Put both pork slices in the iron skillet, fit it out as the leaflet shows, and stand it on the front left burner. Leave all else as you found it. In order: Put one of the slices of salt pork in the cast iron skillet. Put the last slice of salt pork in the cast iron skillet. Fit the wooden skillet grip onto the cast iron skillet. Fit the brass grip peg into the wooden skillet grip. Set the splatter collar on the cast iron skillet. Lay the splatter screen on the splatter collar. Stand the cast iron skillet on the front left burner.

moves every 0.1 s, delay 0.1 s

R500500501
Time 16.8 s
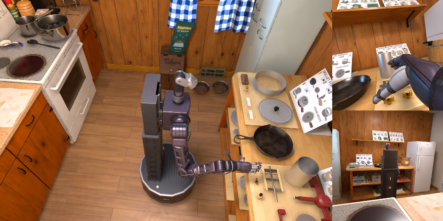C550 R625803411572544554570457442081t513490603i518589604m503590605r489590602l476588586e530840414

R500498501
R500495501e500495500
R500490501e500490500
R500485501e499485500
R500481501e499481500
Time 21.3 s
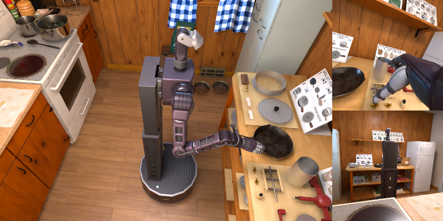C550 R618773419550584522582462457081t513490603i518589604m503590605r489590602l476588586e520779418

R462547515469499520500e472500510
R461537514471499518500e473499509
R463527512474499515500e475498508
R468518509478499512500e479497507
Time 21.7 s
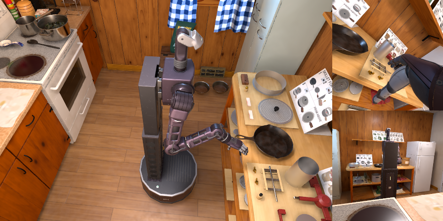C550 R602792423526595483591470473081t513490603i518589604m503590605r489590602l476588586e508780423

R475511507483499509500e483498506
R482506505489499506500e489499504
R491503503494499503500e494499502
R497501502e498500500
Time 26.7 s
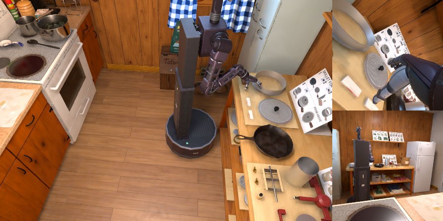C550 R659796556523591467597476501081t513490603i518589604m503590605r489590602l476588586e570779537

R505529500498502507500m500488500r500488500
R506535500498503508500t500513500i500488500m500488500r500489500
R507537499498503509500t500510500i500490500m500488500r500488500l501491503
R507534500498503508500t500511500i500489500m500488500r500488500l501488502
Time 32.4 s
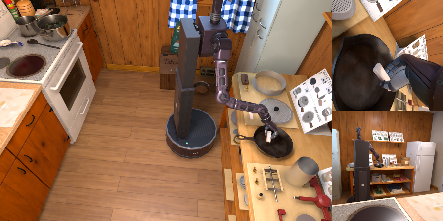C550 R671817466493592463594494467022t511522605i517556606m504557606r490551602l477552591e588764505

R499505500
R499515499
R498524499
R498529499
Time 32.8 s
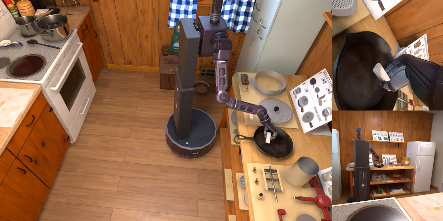C550 R671821465493592462594494467022t511522605i518556605m504556606r490551602l477552591e589765506

R498528499500500499500
R499523499
R499515500t501507498
R499506500
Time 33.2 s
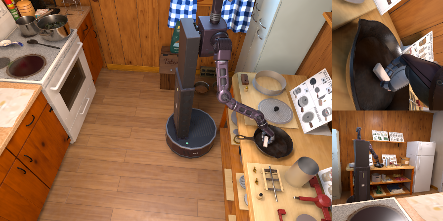C550 R671832465494593463594493467022t511522605i518556605m503556606r490551602l477552591e592767509

R499501501
hold
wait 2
Rt500506499i500497499m500498499
R500498501t500502500i500499500m500499500
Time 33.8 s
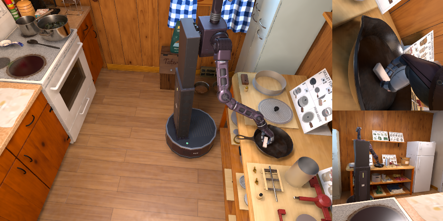C550 R670833465494593463594493467022t512522604i518556605m504556606r490551602l477552591e593768510

Rt500499500i500501500m500501500r500501500l500501500
R500496501t500497500i500503500m500503500r500504500l500504500
R500488501t500495500i500505500m500505500r500506500l500506500
R500478502t501491500i500509500m500509500r500513500l500512500
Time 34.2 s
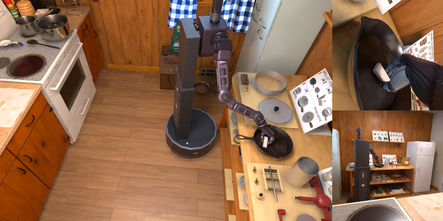C550 R670832465494593463594493467025t511520605i518557605m503557606r490552602l477553592e593768510

R499467508500499500500t501494500i500507500r500512500l500511500e484491487
R497463517500497500500l500509500
R494473532499495501500m500501499
R491487545499494501500
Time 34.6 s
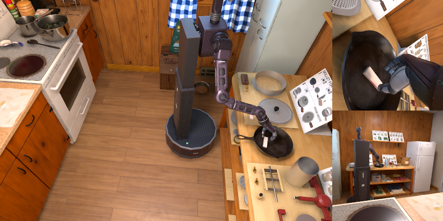C550 R670820468495593462595493469040t512513605i518566605m503566606r490565602l477566592e586765506

R490497552499493501500
R491501553499493500500
R491503553499493500500
R491503552500493500500
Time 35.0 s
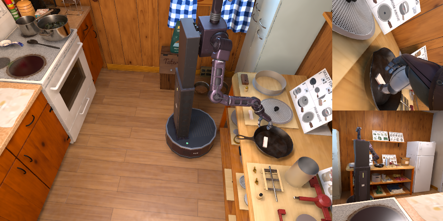C550 R666817487498592460597493478041t512513605i518566605m503566605r490566602l477567592e578768511

R491503552500493501500
R491503552499493501500
R492502549499493501500
R492501545500494500500
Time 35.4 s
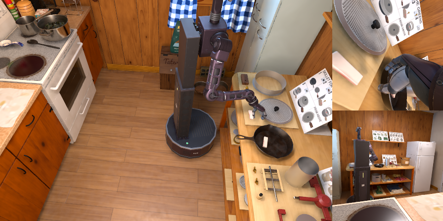C550 R662818508501591459599493488041t512513605i518566605m503566605r490566602l477567592e572773520

R494501534500495500500
R496501523
R498501512500498500500e499501501
hold
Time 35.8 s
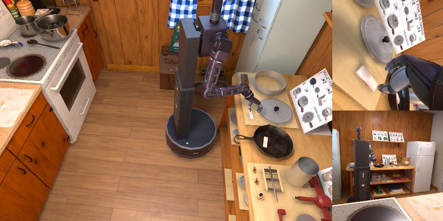C550 R659819522504591459600493495041t512513605i518566605m503566605r490566602l477567592e569775527

hold
hold
R500508501
R499517501
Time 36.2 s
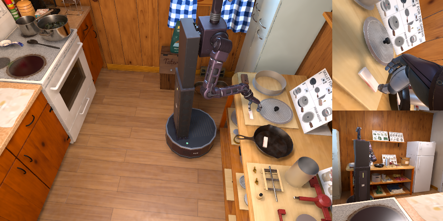C550 R659819523504591459600493496041t512513605i518566605m503566605r490566602l477567592e569775526

R498523502
R497524502
R497521502
R498516501
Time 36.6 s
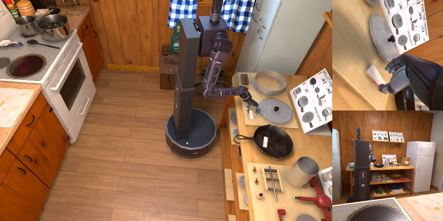C550 R658827524504591459600493496041t512513605i518566605m503566605r490566602l477567592e569776529

R500508501
hold
R500501501500500501500
hold
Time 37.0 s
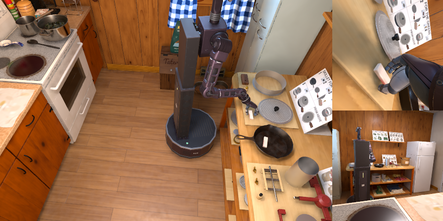C550 R658831524504591459600493496041t512512605i518566605m503566605r490566602l477567592e569777530

Rt502501500
Rt502506500i500495500m500495500r500495500l500495500
Rt501506500
Ri500495500r500495500l500495500
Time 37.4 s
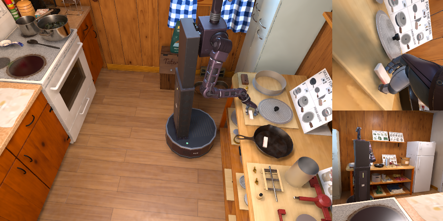C550 R658831524503591459600494496037t511514605i518564605m503563605r490564602l477565592e569777530

Rt501505500i500495500m500495500r500494500l500495500
Rt501505500i500495500m500495500r500494500l500495500
Rt501505500i500494500r500494500l500495500
Rt501505500i500494500m500495500r500494500l500495500
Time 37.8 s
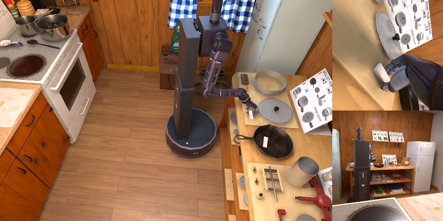C550 R658831524504591459600494496026t512519605i518558606m503558605r490557602l477559592e569777530

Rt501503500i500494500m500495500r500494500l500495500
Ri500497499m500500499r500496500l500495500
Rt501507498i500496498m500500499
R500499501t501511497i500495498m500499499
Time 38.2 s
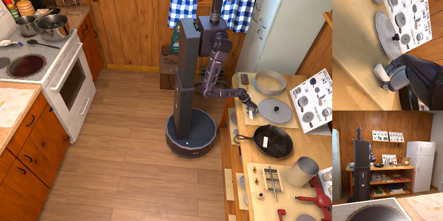C550 R658831524504591459600494496023t512520605i517556606m503556605r490551602l476553592e569777530

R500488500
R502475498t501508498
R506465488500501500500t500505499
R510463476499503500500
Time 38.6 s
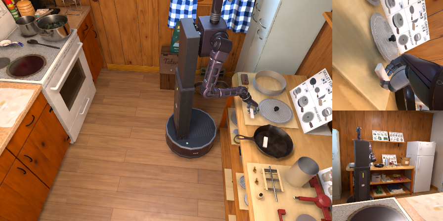C550 R658825523504591459600494496021t512523604i518556605m503556605r490550602l476552592e568776528

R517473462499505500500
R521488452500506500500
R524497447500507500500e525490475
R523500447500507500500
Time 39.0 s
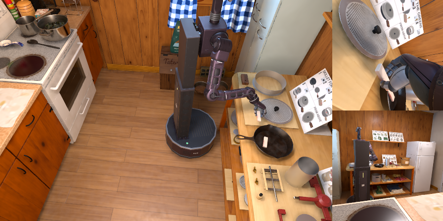C550 R665816506501591459599494488021t512522604i518556605m503555605r490550602l476552592e574773519

R523500447500507499500t501507499i500494499
R522500447499507499500t501508499
R522500447499507500500t502509498
R522501448500507500500i499492498m500498500r500499500l500499500
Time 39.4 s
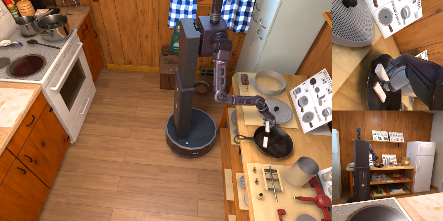C550 R675816484497591459597494479021t512523605i518556606m503555605r490550602l476552592e586769511

R522501449500507500500t501509498i499491498m500497500r500498500
R520500454499506500500
R516499464499505500500
R511499476
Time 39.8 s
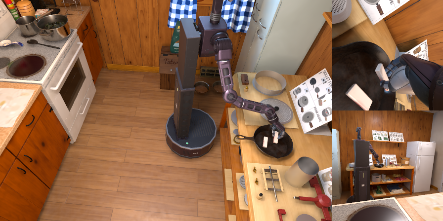C550 R684817463493591460595494469020t512523605i518556606m503554605r490549602l476551592e600764506

R505500489500501499500
Rt501508498i500493498m500499499
Rt501507498i500494498
hold
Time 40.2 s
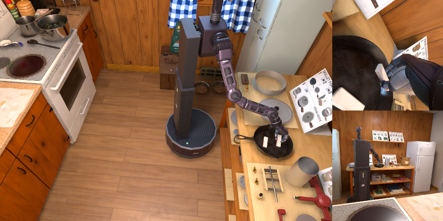C550 R686817459493591460594494468020t512522605i518555606m503554605r490548602l476551592e606761506

hold
hold
R500509502
R499520503
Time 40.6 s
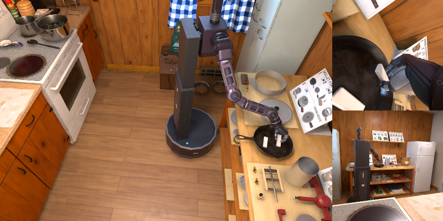C550 R686817459493591460594493468020t512522604i518555606m503554605r490548602l476551592e606761506

R499528503
R499529503499500500500
R499525503
R499519503t502509498i499493498
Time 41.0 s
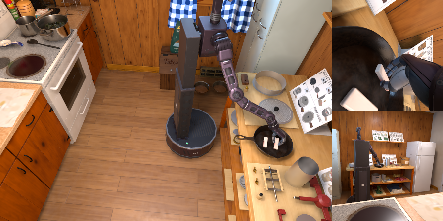C550 R686829459492591459594493468020t512522604i518555606m503554605r490548602l476551592e610763510

R499510502t502507499i499494499
hold
hold
Rt501506499i500495499
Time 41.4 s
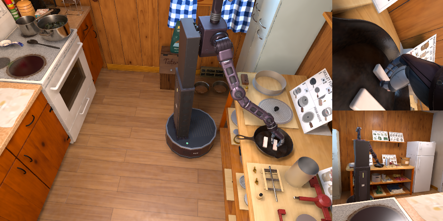C550 R686832460493591459594493468021t512522605i518556606m503554604r490548602l476551592e614763512

Rt500502499i500498499m500499500
R499499501t500499500i500501500m500501500r500501500l500501500
R499496501t500497500i500503500m500504500r500504500l500504500
R499487500t500495500i500505500m500506500r500506500l500506500
R499476500t500491500i500511500m500510501r500513500l500515500
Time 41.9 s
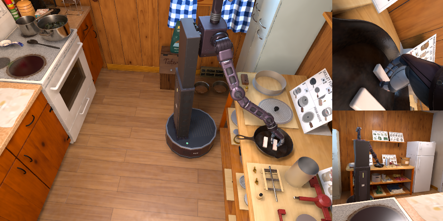C550 R686832460492591459594493468025t512520605i518558606m503556604r490550602l476553592e613763512

R495463501500500499500t500493500i500508500
R488455503499499498500t500496500r500509500l501510500
R477456504498498495500i500500499r500507500
R469462504497497493500m500501500
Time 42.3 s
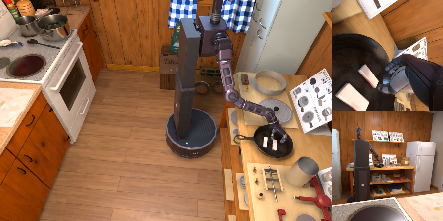C550 R683816460495591458595491469041t512513605i518566606m503565605r490563602l477567592e603763506

R467472504497497493500
R473483503498497494500
R484492502
hold
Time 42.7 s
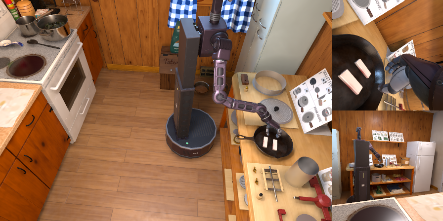C550 R671806461505589456594481473041t512512605i518565605m503565605r490566602l477568592e583762502

hold
hold
B500500501
B498502508
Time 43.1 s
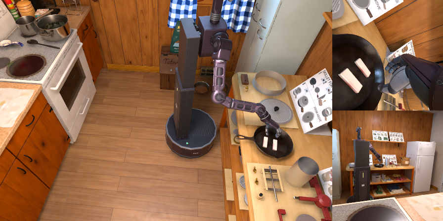C550 R670806461505589456594481473041t512512605i518565605m503565605r490566602l477568592e581761502

B496507523
B493513540
B490517554
R500498503499500500500 B488520564
